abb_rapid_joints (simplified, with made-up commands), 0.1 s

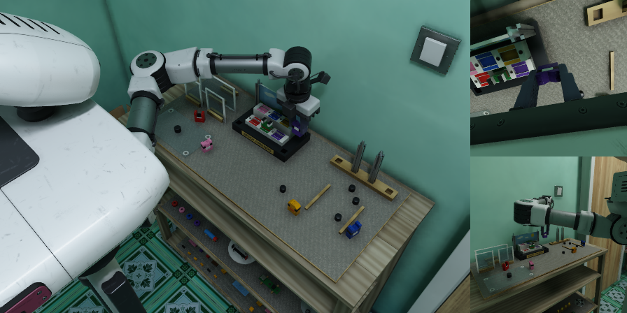R joints -48 98 83 104 -94 -90 -54, 759 -38 133, 12 -2 -99, -4 -100 1, 31. Torso joints 607. Base. Camera 65 -507 946, 45 48 -75, 70 -72 -4
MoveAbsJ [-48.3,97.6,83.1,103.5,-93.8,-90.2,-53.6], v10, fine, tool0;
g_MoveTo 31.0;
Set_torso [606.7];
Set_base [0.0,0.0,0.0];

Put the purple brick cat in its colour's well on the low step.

MoveAbsJ [-53.9,96.1,83.2,104.3,-92.5,-90.9,-50.7], v400, fine, tool0;
g_MoveTo 0.3;
Set_base [-0.2,-0.2,0.0];
